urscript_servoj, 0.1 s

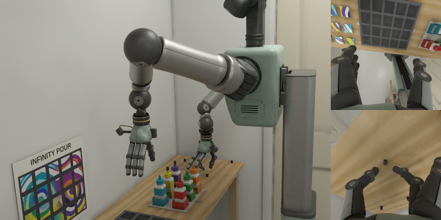R joints 78 70 -124 108 -47 -17 70, 357 -400 876, 0 0 -100, 60 80 0, 31, tips 0 -26 145, 23 102 129, 0 24 146, -23 102 129. L joints 127 54 -133 133 -68 7 -107, 392 274 1125, 0 0 -100, 0 -100 0, 126, tips 0 76 145, 23 -74 147, 0 -74 147, -23 -74 147. Torso joints 908. Base. Camera -159 1394 1575, 37 -91 -20, -93 -37 -4
servoj([1.3639, 1.2204, -2.1626, 1.8903, -0.8235, -0.2906, 1.2140]) # right
rq_move(191) # right
set_thumb([0.000, -0.026, 0.145]) # right
set_index([0.023, 0.102, 0.129]) # right
set_middle([0.000, 0.024, 0.146]) # right
set_ring([-0.023, 0.102, 0.129]) # right
servoj([2.2210, 0.9480, -2.3274, 2.3295, -1.1788, 0.1257, -1.8749]) # left
rq_move(0) # left
set_thumb([0.000, 0.076, 0.145]) # left
set_index([0.023, -0.074, 0.147]) # left
set_middle([0.000, -0.074, 0.147]) # left
set_ring([-0.023, -0.074, 0.147]) # left
set_torso([0.908])
set_base([0.000, 0.000, 0.0000])

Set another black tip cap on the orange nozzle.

servoj([1.3643, 1.2199, -2.1623, 1.8904, -0.8241, -0.2902, 1.2151]) # right
set_thumb([0.000, -0.025, 0.145]) # right
set_middle([0.000, 0.023, 0.146]) # right
set_ring([-0.023, 0.103, 0.129]) # right
servoj([2.2207, 0.9478, -2.3274, 2.3287, -1.1786, 0.1260, -1.8755]) # left
set_base([0.000, 0.000, 0.0004])
